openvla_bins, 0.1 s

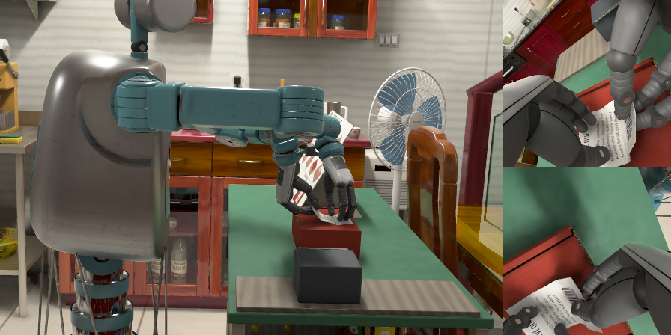R 147 98 1705, 72 54 43, -63 78 7, 0, tips 16 40 124, 21 52 125, 4 49 125. L 207 111 1717, -2 98 20, -43 -19 88, 31, tips 16 -23 125, 21 -69 125, 4 -69 126. Base. Camera 510, 4 -98 -19

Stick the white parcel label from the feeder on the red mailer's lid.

128 128 128 128 128 128 1 128 128 128 128 128 128 128 128 128 128 128 128 128 128 128 77 128 128 128 128 128 128 128 128 128 128 128 128
